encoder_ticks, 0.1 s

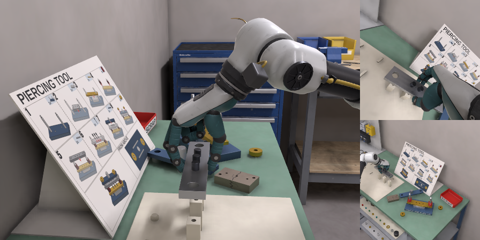R joints 80 -1 33 -20 -76 32, 754 -273 997, 0 0 -100, 85 -52 0, 34, tips 15 21 124, 23 70 126, 6 70 126, -10 41 57, -22 41 52. Torso joints 284. Base. Camera 1011 234 1263, -39 -87 -31, -91 42 -2
2953,2037,2423,1825,1189,2409,34,15,21,124,23,70,126,6,70,126,-10,41,57,-22,41,52,284,0,0,2048

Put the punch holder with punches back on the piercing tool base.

2969,2053,2470,1842,1132,2375,19,18,56,112,21,52,120,5,52,118,-11,42,57,-21,42,51,284,0,0,2048
